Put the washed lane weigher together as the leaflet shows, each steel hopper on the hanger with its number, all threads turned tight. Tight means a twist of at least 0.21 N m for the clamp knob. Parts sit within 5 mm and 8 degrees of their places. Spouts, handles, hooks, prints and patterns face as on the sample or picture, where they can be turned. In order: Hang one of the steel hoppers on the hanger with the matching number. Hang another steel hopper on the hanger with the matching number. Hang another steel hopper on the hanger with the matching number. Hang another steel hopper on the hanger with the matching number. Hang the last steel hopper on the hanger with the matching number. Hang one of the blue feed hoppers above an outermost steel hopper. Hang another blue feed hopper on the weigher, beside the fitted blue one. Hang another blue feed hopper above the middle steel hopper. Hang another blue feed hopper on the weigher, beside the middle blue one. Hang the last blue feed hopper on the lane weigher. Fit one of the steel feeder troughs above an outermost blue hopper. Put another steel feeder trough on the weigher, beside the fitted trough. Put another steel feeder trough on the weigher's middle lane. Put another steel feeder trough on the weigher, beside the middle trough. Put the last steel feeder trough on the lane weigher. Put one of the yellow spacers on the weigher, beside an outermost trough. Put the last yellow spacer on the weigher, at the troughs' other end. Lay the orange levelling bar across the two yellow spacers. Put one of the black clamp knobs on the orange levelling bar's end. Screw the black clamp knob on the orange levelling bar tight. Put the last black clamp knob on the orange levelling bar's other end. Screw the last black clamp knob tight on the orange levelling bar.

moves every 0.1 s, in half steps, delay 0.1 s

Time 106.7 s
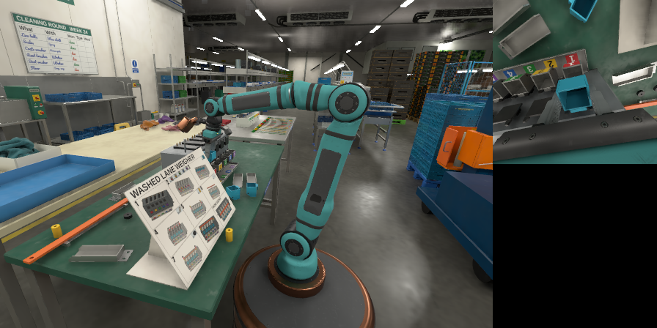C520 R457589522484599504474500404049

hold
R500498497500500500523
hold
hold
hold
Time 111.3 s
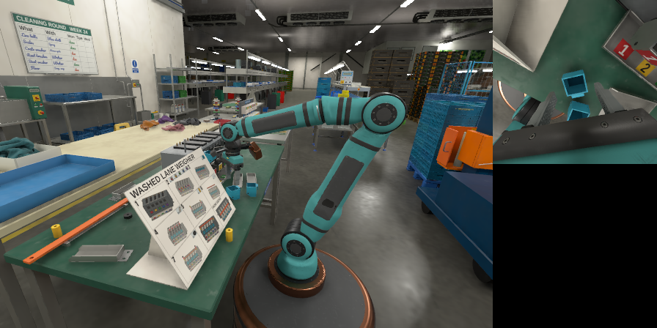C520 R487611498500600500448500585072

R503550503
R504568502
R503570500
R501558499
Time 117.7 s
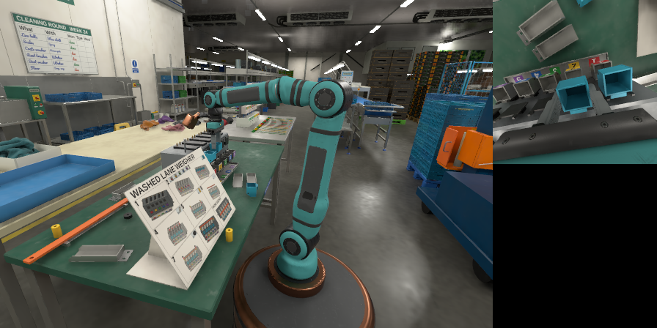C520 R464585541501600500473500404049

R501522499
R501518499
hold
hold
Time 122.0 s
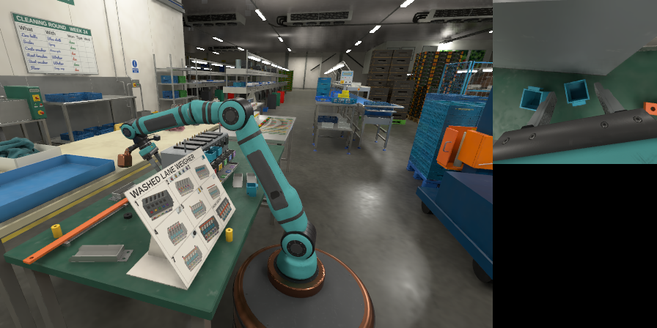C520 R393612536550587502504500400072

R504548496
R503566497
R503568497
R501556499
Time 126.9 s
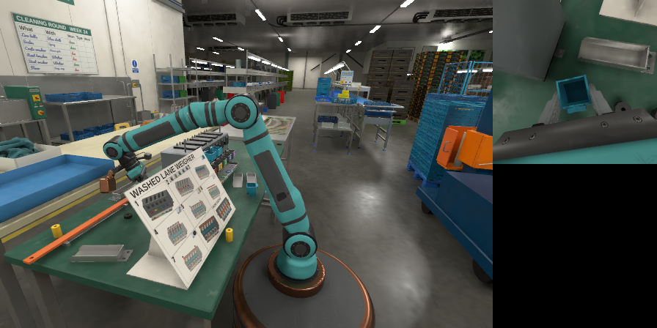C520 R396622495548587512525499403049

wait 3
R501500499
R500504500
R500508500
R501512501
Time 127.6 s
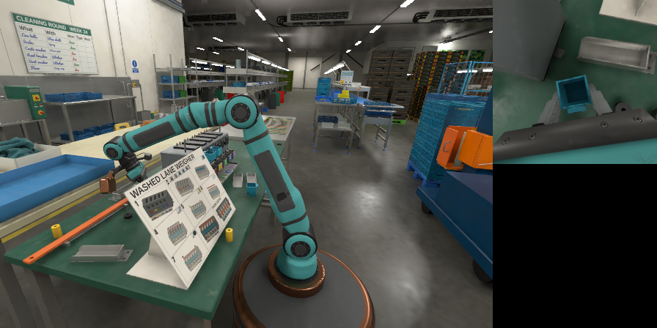C520 R396622495548587512525499403049

R503512500
R503510500
R501504499
hold
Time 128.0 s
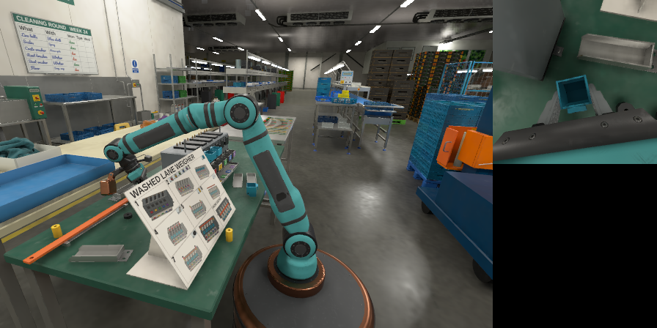C520 R396625495548587512525499403049

hold
hold
R501498499500500500523
hold
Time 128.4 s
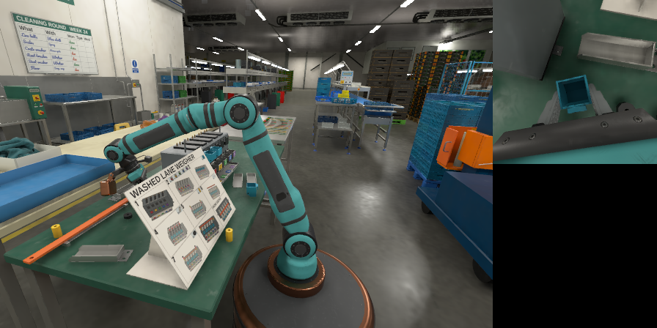C520 R396625495548587512525499403064

hold
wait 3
R501484499
R501468499500500503500
R503452497500500508500
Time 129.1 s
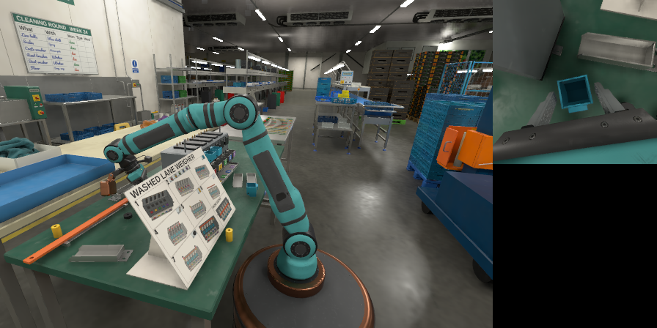C520 R396624495548587512525499403072

R504442499495500518500
R504444499491500535500
R503450500488500552500
R501460499486500562500
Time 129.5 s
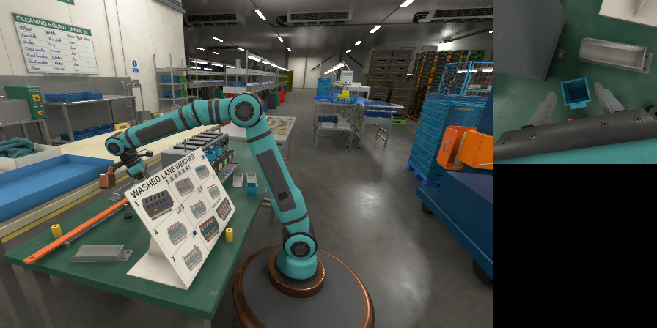C520 R396617495539592509525499403072

R501468499486500564500
R501476499487500555500
R501482499489500542500
R501488499494500527500
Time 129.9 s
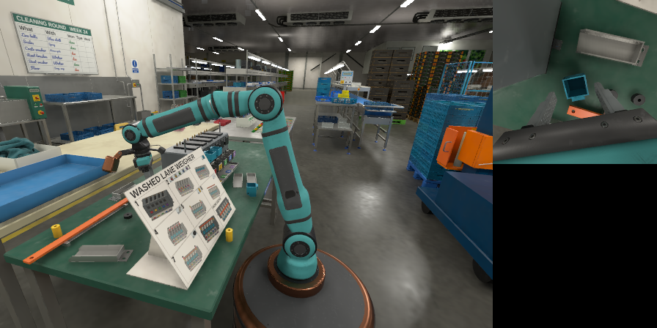C520 R396612495508600502526500403072

hold
hold
hold
hold
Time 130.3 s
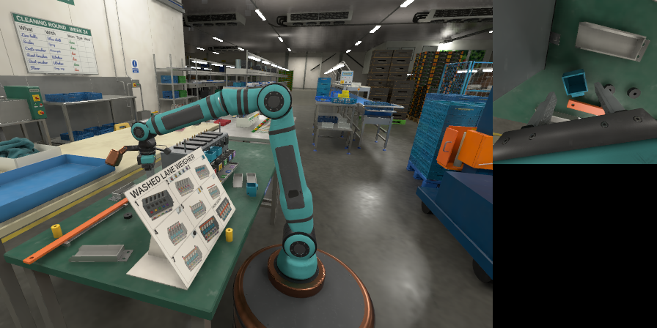C520 R396611495500600500526500403072

R501508499
R503524497500502500500
R502550496
R502568496
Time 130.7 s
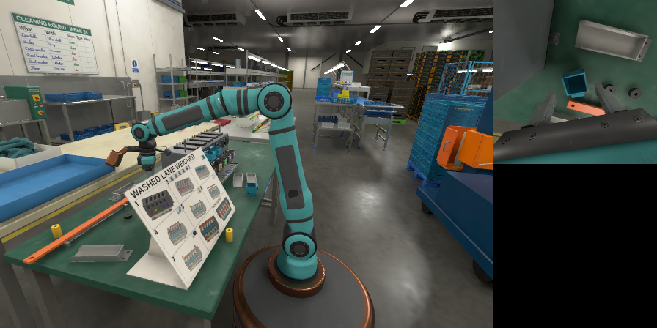C520 R396614495500600500525500403072

R502568496
R503556497
R503534497
R503516500
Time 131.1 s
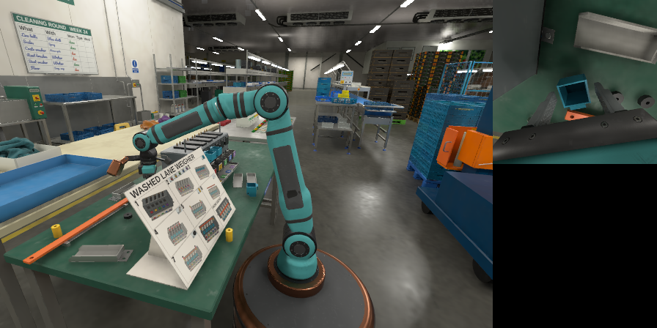C520 R396624494500600500525500403072

hold
R501500499500500500471
hold
hold
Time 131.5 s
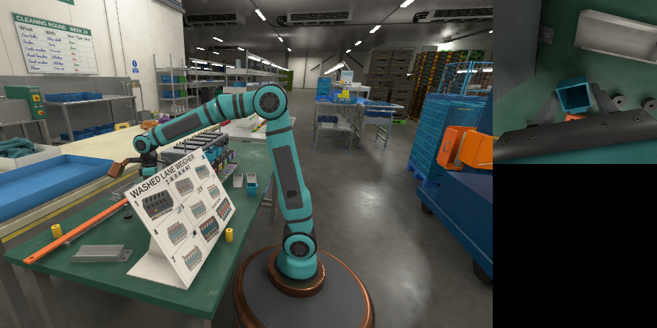C520 R396625495500600500525500403049

hold
hold
R503498500500500500493
R503498500500500500504
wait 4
R501482499500500500490
R501464499
R501426499500502500500
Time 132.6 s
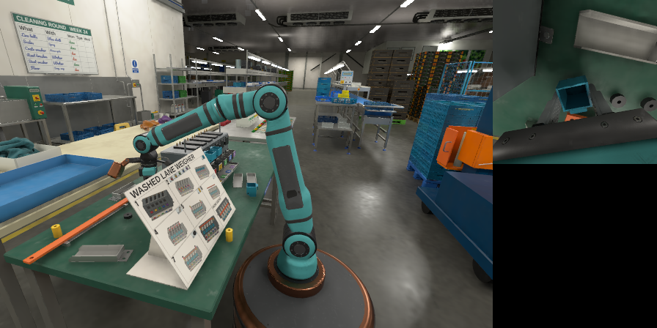C520 R396624495500600500525500403049

R501394499500504500500
R501366499500508500500
R501352499500510500500
R503344497500512500500
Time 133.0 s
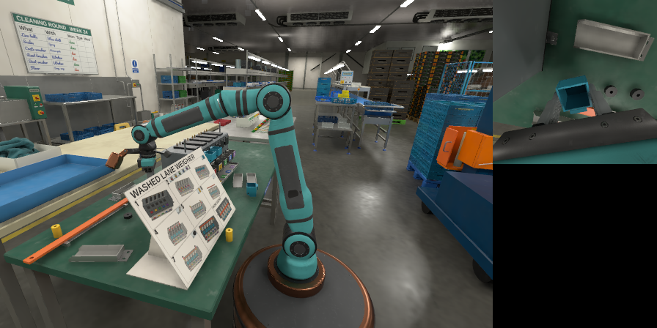C520 R396609495500600500522500403049

R503340497500512500500
R503340497500512500500
R504340499500512500500
R508340503500512500500
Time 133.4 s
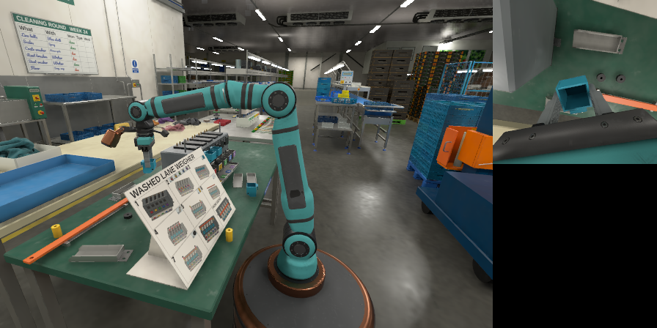C520 R396586494500600500516500401049

R516344512500512500500
R535354527500514500500
R556370544500516500500
R580398565500516500500
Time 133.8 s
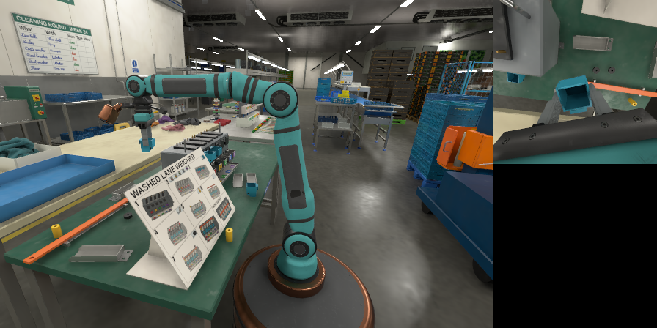C520 R398563497500600499510499400049

R599426583501516499500
R612458593501514499500
R618478598501512499500
R620490599501512499500
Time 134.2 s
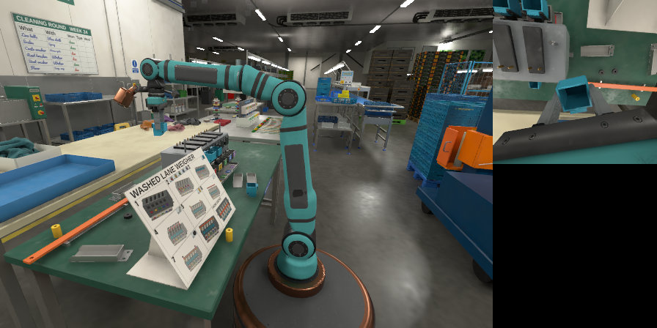C520 R412552509500600499501499400049

R621496601501512499500
R621498601501512499500
R621498601500512500500
R621498601501512501500
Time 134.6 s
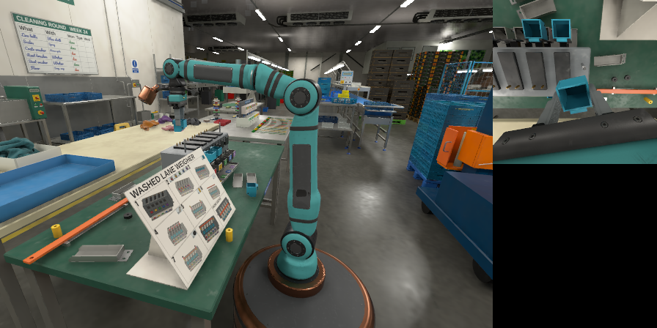C520 R430551525500600499495499400049

R622498602503512500500
R622498602503512500500
R621502601501512499500
R620516599501512499500
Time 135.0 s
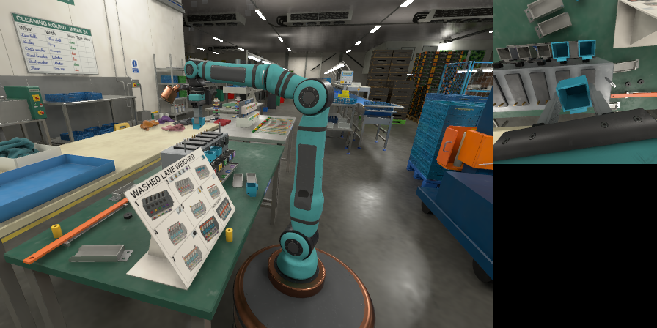C520 R448551540500600499488499401049

R616536595501514499500
R601566584501514499500
R583594568501514499500
R556618547501514499500
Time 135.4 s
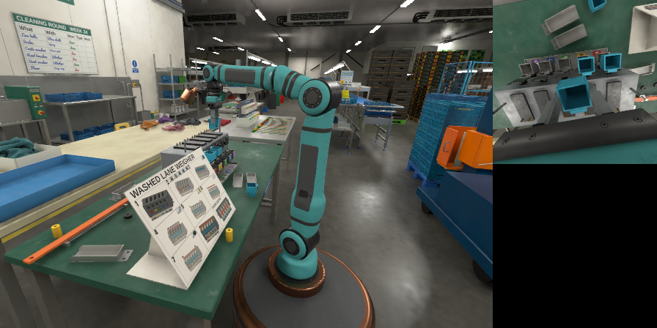C520 R465557555500600499481499402049

R534628529501512499500
R518610511501510499500
R508584503
R504548499501504501500
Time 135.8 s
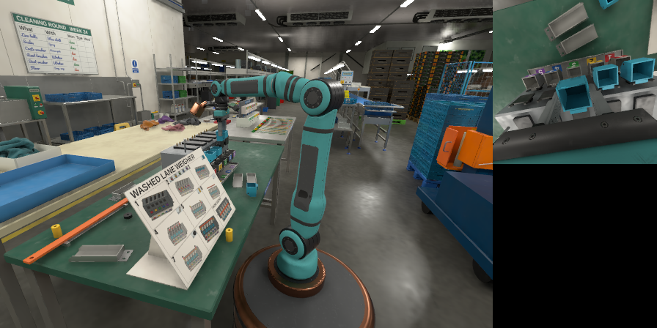C520 R470575560501600500475500403049

hold
hold
hold
hold
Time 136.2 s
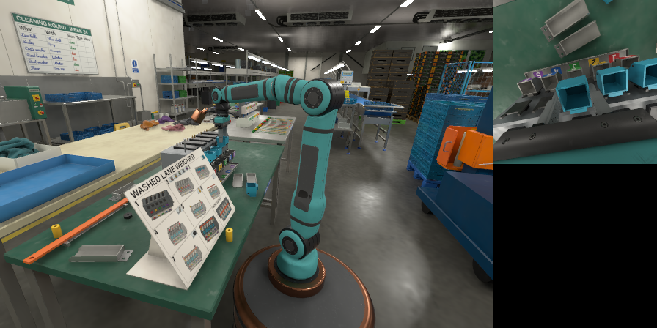C520 R470580560500600500474500403049

R501498499
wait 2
R497500500
R493504501
R491512502
R491520502
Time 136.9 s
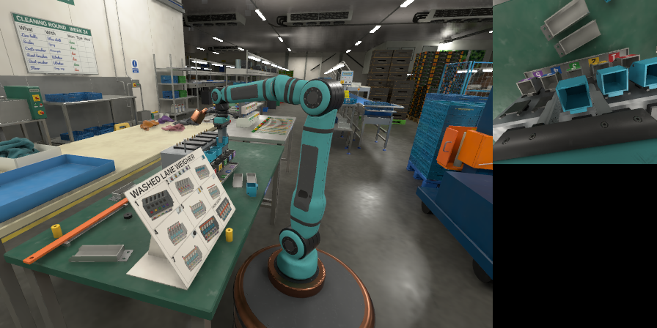C520 R469581560500600500474500403049

R494526500
R497530500
R499530499
R500528500
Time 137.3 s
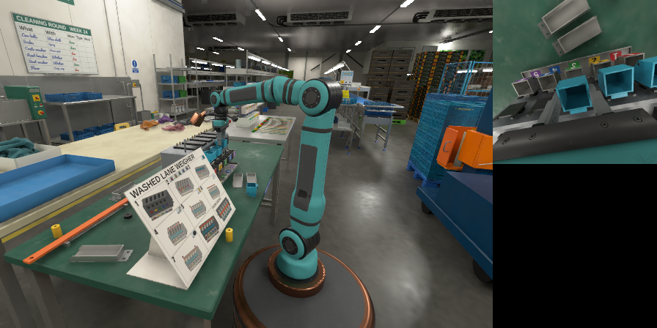C520 R468585560500600500474500403049

R500522500
R501518499
hold
hold
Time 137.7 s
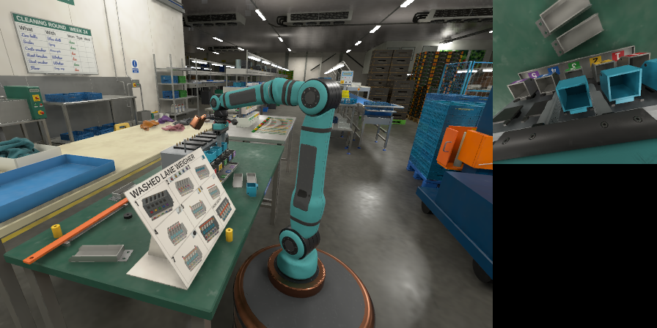C520 R468589560500600500474500403049

R501498499500500500500
hold
hold
R501498499500500500523
hold
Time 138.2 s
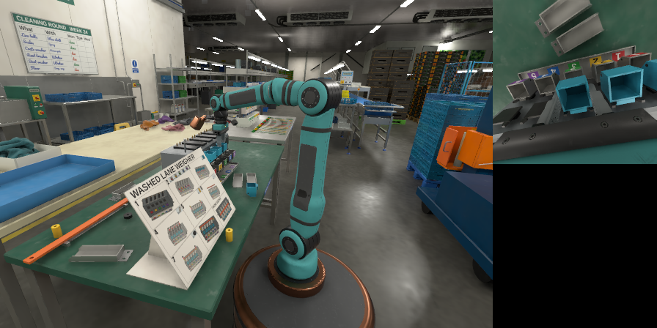C520 R468589560500600500474500403061

hold
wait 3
R501484499
R503470497
R506452492
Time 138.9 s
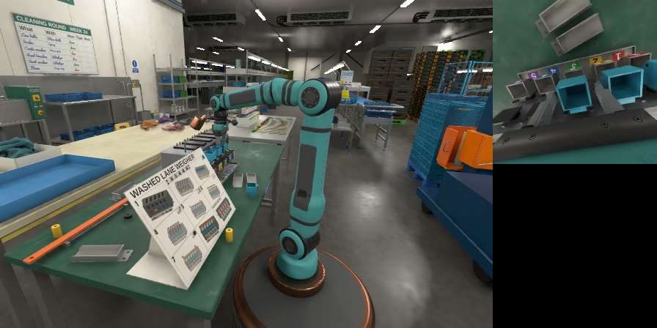C520 R468588560500600500474500403072

R514442482500498500500
R530452462500494500500
R547470439500490500500
R565490414500488500500
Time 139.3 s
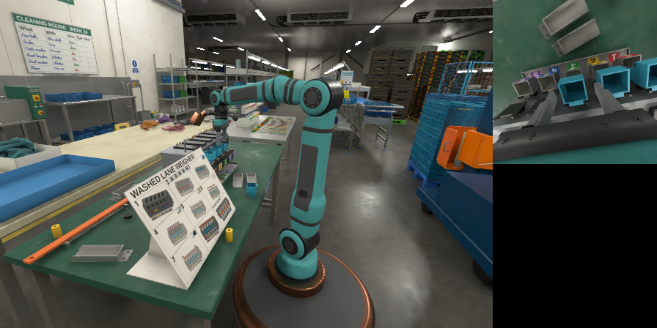C520 R470581557500600500475500403072

R579502396500486500500
R585510388500486500500
R588516385500484500500
R586526387500484500500
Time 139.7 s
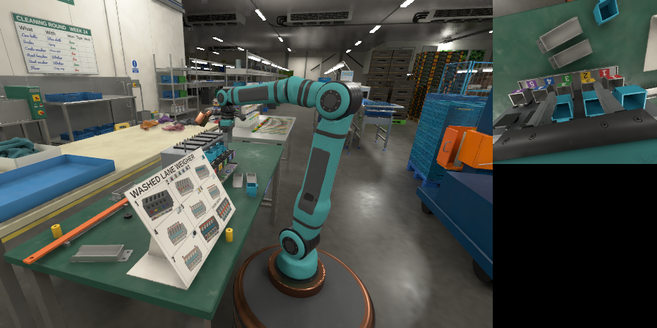C520 R481581542500600500482500402072

R585536388499484501500
R582552394499486501500
R577566398499486501500
R571582406500488500500
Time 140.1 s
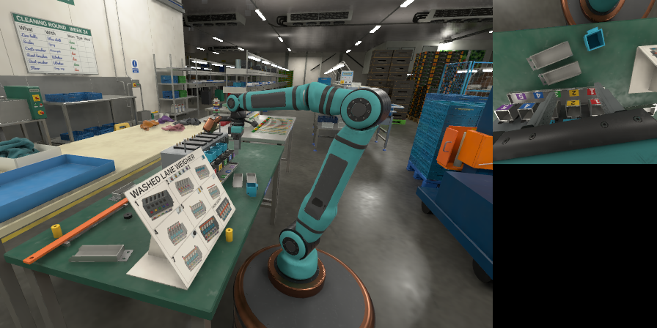C520 R494587526500600500491500400072

R564594415500488500500
R556600425500490500500
R548598434500490500500
R538582449
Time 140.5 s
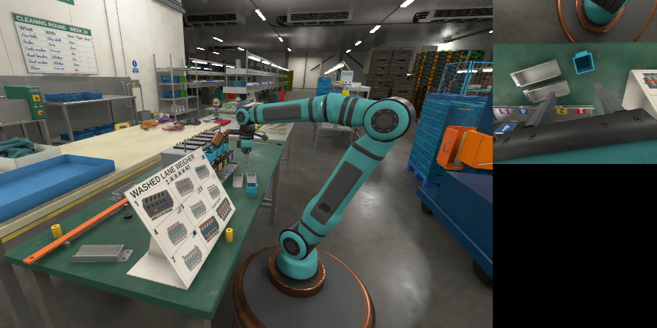C520 R504602513500600500497500400072

R527560465
R515534478
hold
R503504494499498499500
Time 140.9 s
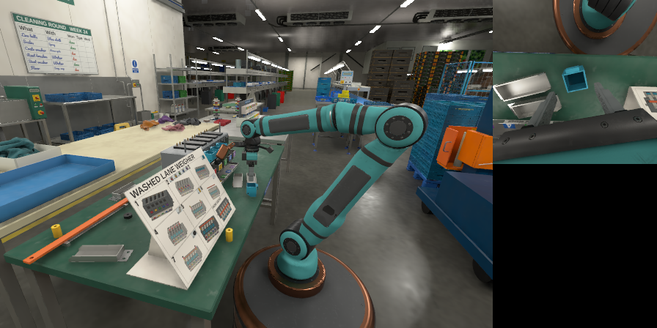C520 R508611508500600500499500400072

hold
hold
R499500499500500500500
hold
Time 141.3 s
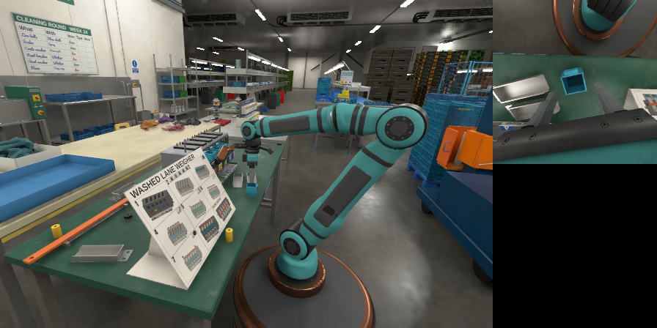C520 R509611507500600500500500400072

hold
R500510500
R501524501
R501550501
R501568501
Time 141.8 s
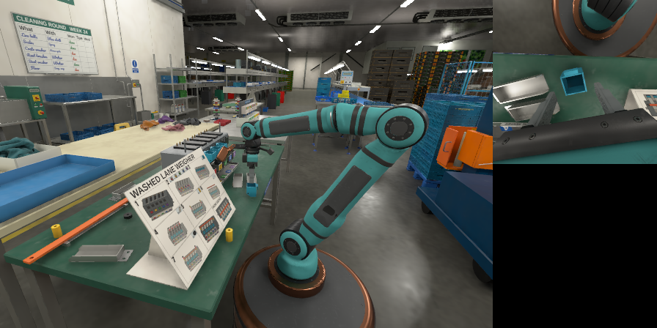C520 R509613507500600500500500400072

R503570500
R503558500
R501536499
hold
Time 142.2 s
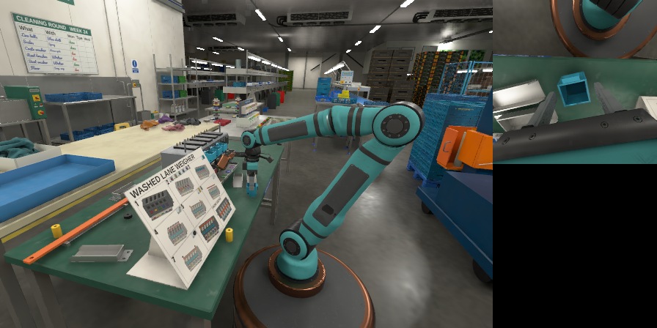C520 R509623508500600500500500400072

hold
R500500500500500500471
hold
hold
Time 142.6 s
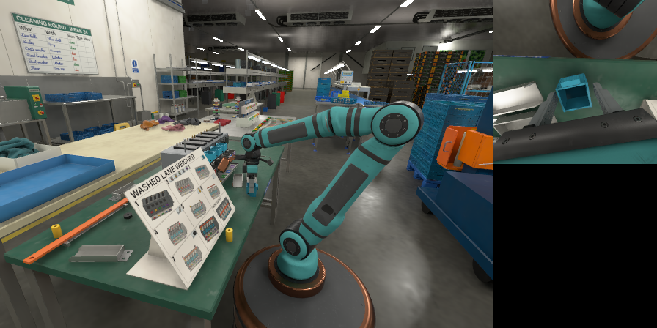C520 R509625508500600500500500400050

hold
hold
R499498499500500500493
R500498497500500500504
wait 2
R500500500
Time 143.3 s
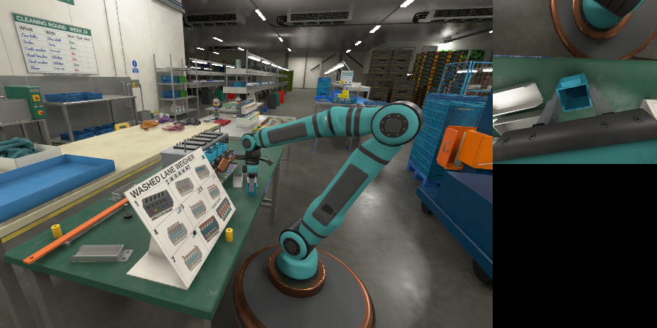C520 R509625508500600500500500400049

hold
hold
hold
hold
R497500500
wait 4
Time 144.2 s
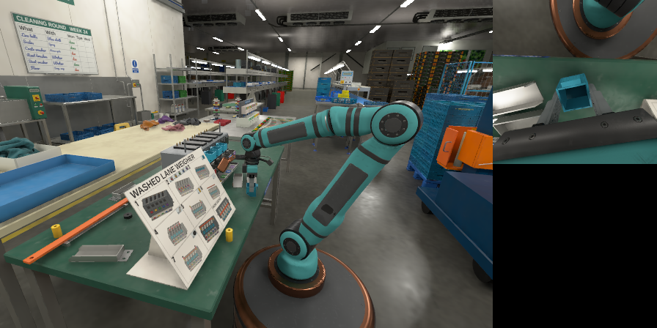C520 R509625508500600500500500400049

R499486499500500500490
R499466499500504500500
R499434499500516500500
R500406500500534500500
R500388500500556500500
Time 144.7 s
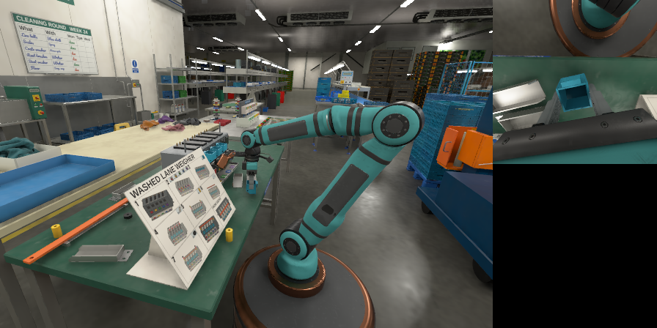C520 R508618508500600500493500400049

R501378499500570500500
R501376499500580500500
R501374499500584500500
R499376501500586500500
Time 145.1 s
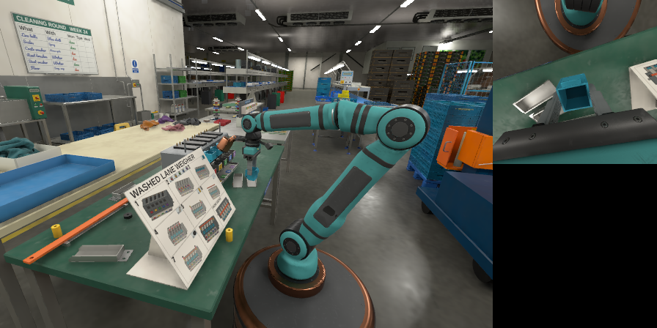C520 R509599508500600500456500410049

R497380503500586500500
R494388511500586500500
R491398519499586499500
R484410530499586499500
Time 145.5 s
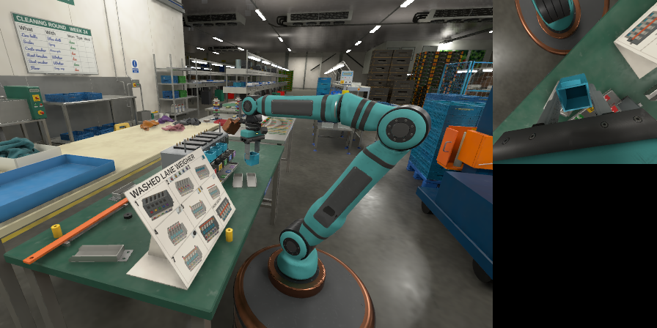C520 R508580510499600499417499444049

R478422541500586497500
R473436554500586497500
R470450565501586499500
R464464579500586500500
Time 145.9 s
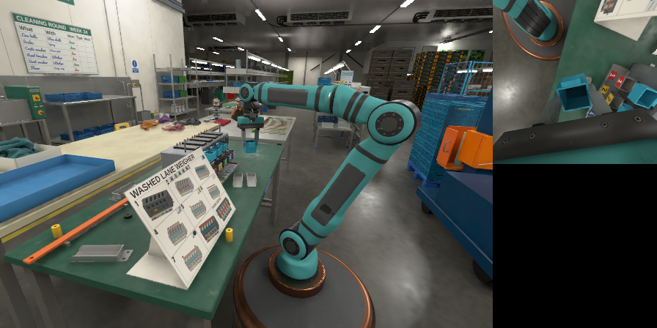C520 R504571517500600499402500481049

R457474590500584500500
R453484600500584500500
R450492605500584500500
R449498611501586499500
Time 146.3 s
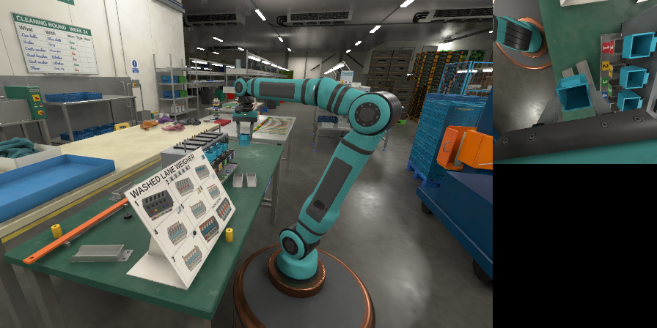C520 R498568531499600499403500525049

R449498611501586499500
R448498612501586499500
R449498611500586500500
R449500611500586500500
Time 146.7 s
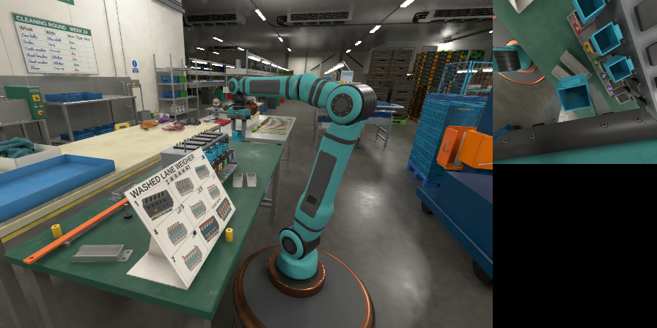C520 R490568548500600500424500565049

R449500611500586500500
R451504607500586500500
R453508602501586501500
R456516594501586501500
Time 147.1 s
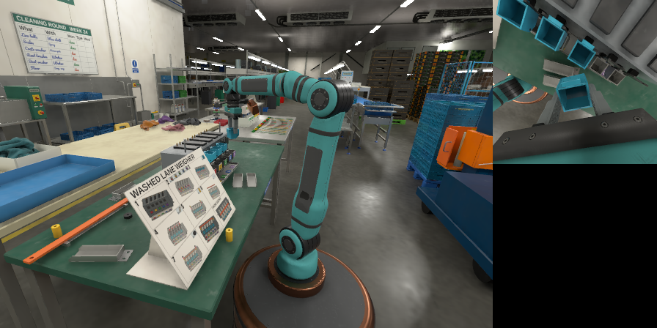C520 R482568565500600499461500592049

R459524586501586501500
R467538571500584500500
R476552554500578500500
R487552533500564500500
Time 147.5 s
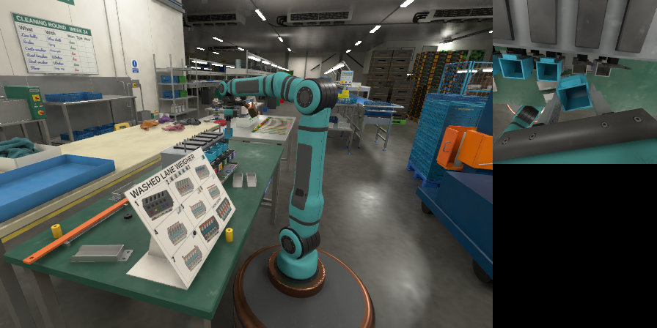C520 R476574577499600500505500600049

R495546515500546500500
R500530506500528500500
hold
hold
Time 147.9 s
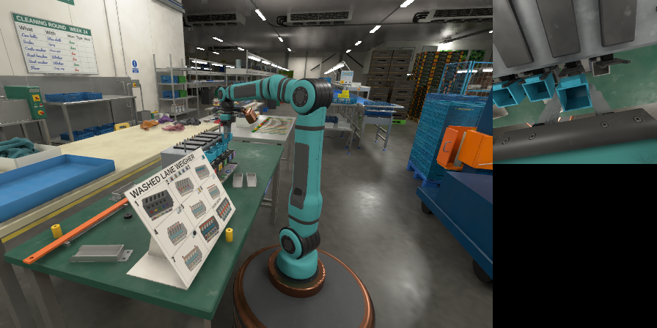C520 R475580579499600500525500597049

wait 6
R503496497
hold
hold
R500498497
R496502498
R494510500
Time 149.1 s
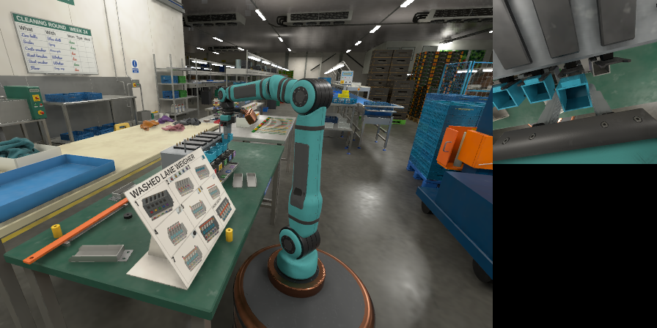C520 R475580579499600500526500597049

R493518501
R496526501
R499530499
R500530497
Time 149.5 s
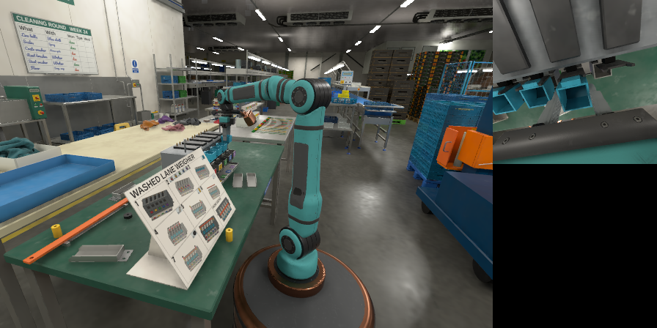C520 R474584579500600500526500597049

R500528497
R500522500
R501518499
hold
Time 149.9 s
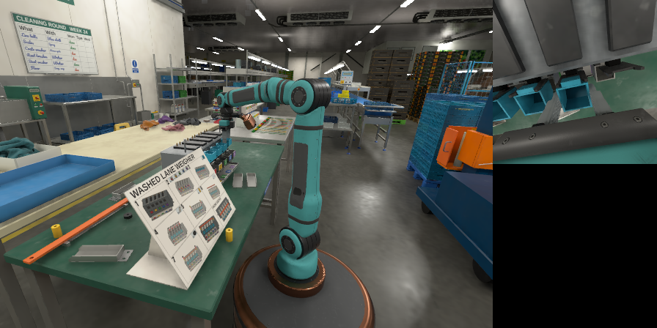C520 R473588579499600500526500597049

hold
hold
hold
R501498499500500500523
hold
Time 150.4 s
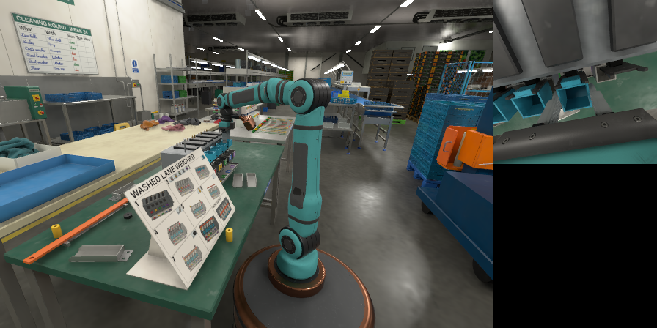C520 R473589579499600500526500597057

hold
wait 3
R503484497
R503466497
R503434497501492501500
